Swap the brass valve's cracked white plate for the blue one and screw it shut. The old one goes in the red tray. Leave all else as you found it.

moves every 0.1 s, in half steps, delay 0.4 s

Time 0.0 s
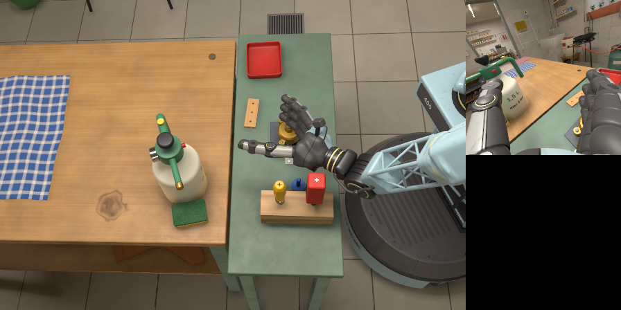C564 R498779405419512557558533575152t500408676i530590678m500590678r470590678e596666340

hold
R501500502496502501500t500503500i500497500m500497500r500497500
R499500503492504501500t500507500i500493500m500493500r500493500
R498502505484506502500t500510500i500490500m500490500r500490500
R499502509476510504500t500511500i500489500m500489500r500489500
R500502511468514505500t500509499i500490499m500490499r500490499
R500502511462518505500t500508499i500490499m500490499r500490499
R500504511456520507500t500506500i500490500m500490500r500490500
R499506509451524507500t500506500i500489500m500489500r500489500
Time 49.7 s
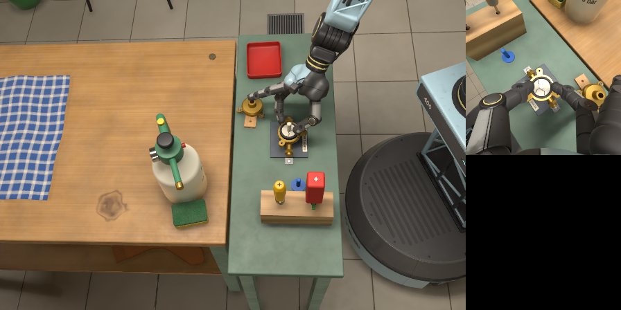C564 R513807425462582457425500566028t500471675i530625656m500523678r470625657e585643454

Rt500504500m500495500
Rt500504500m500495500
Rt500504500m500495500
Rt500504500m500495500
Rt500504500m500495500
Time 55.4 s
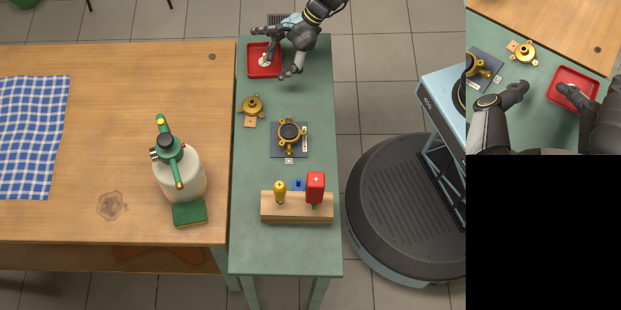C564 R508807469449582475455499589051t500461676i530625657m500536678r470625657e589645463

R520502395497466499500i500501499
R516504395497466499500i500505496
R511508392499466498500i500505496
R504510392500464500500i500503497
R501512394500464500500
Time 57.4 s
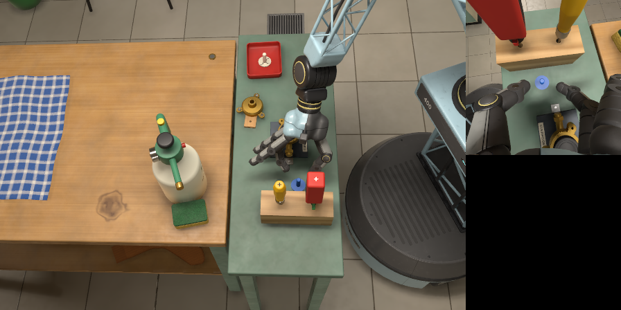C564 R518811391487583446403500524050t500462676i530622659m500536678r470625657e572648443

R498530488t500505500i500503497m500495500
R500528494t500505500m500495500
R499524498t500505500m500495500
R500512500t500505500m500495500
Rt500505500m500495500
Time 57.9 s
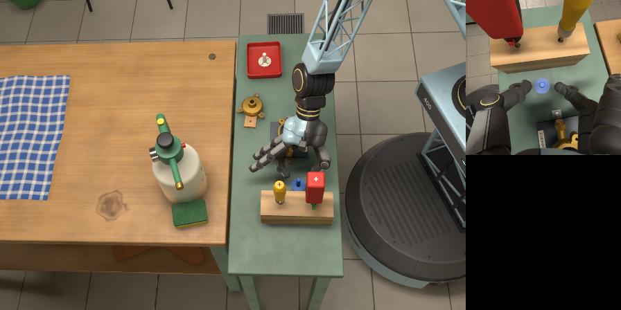C564 R518818388487583446403501524040t500467676i530621660m500531678r470625657e566652446

Rt500505500m500495500
R500500500t500505500m500495500
Rt500505500m500495500
Rt500504500m500495500
Rt500504500m500495500
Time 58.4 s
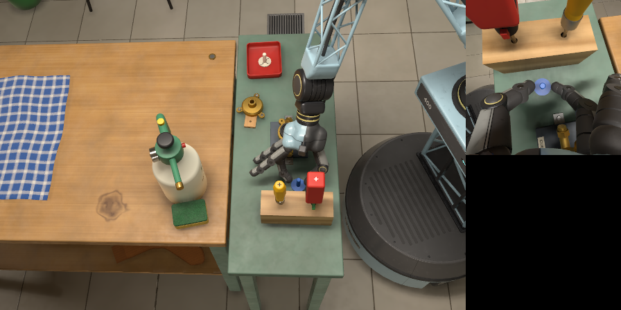C564 R518820388487583446403500524027t500473676i530621661m500524678r470625657e563655448

Rt500504500m500495500
Rt500504500m500495500
Rt500504500m500495500
Rt500504500m500495500
Rt500500501m500498499
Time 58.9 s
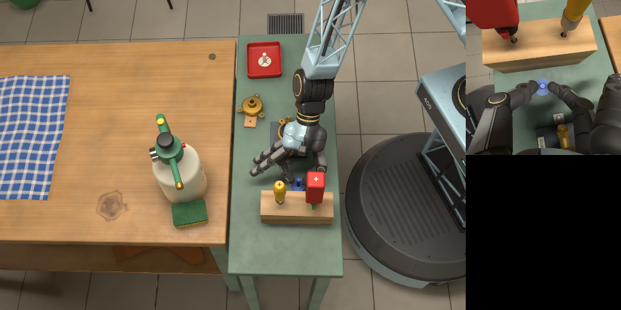C564 R518820388487583446403500524014t500479676i530621661m500517678r470625657e563655448

Rt500502499i500503497m500494497r500499501
Rt500505497i500499500m500490495r500495504
Rt500507497i500495504m500488495r500491508
Rt500507497i500493505m500489496
R500496500i500495504r500492506
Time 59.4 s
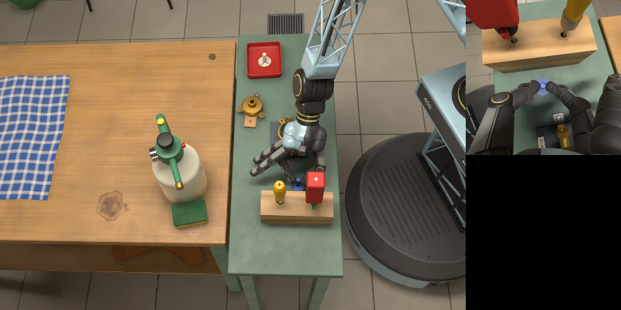C564 R518820388487583446403500524009t500481676i530620661m500513678r470625657e563655448

R501480502i500497502r500492506
R500460506500502500500i500499500r500492506
R497446529500510500500r500492505
R495440553500520500500i500497502r500495503
R493440570500526500500i500493504r500498501
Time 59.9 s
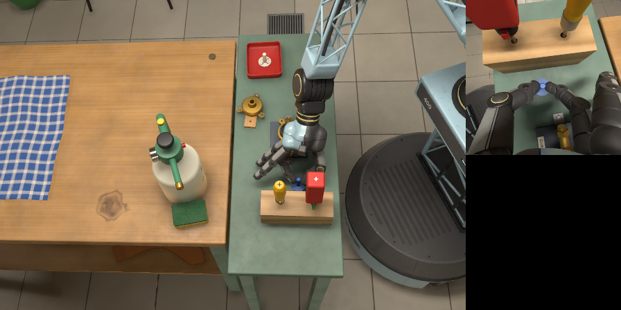C564 R518818388487583446403500524007t500482675i530609669m500512678r470613666e564653447

R493446575500528500500r500497502
R493458581500530500500i500496502r500496502
R492470586499532498500t500507498i500497502
R490486586499532498500i500496502
R491500577500530500500i500497501r500497501
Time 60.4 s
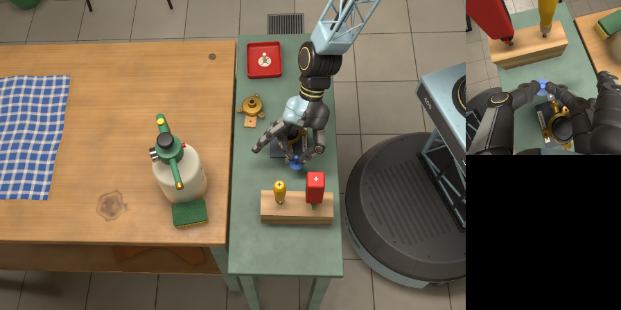C564 R516803402477583449409500541007t500482675i530603673m500512678r470606671e583642443

R495512553500520500500i500499500r500496502
R499520526500510500500i500498500r500496502
R497518510i500497501r500496502
R498510505502502499500
R501504502
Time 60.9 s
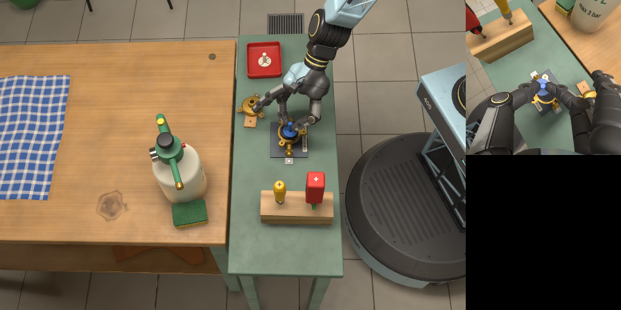C564 R514800423465583456423501564007t500482675i530599675m500512678r470600674e590639446

R500502500501502502500
hold
R500500500500500500500
hold
hold
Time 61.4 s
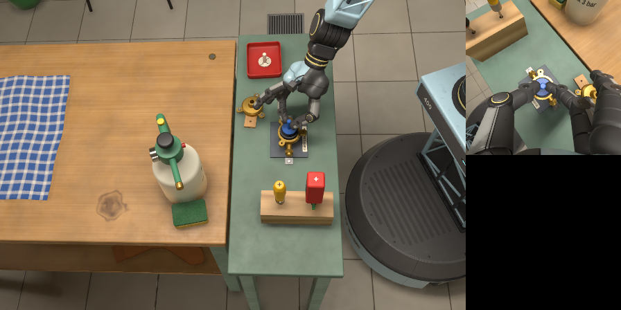C564 R513803424464583458425501566007t500482675i530596676m500512678r470596676e588641448

hold
R502506499503500501500
R504512499504500505500
R502512499
R502510499
R499510498
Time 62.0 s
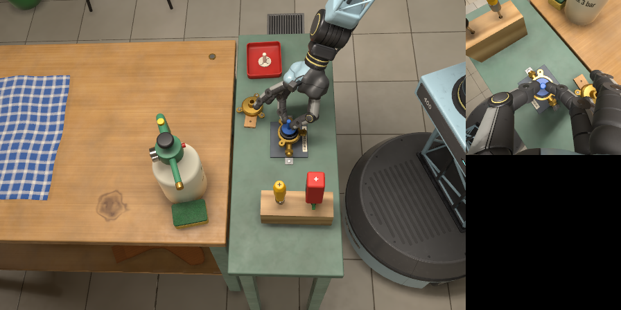C564 R513803424464583458425501566007t500482675i530596676m500512678r470596676e587641448

R500510500
R500508500
R500506500
hold
hold
